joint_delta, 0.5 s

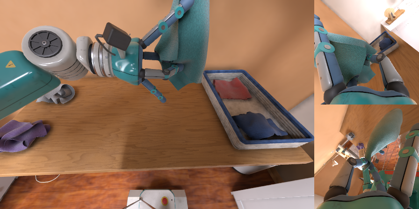R joints 93 57 -70 105 119 -64 -118, 426 -66 427, -1 55 -83, -100 -5 -2, 0, tips 0 -5 121, 98 0 106, 0 9 122, -97 0 107. L joints 22 25 -42 107 -90 38 -145, 368 -44 234, 10 -99 -14, -100 -10 0, 0, tips 0 3 120, 98 0 107, 0 -8 121, -99 0 106. Torso joints 632. Base. Head 0 48. Camera 155 0 354, 67 0 -74, 0 -100 0

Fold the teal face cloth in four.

R432562525580482622549500t500507496i501500499m500489494r499500499 L513536504524504531530500t500495497i500500500m500510494r500500500 B500500500 E500500
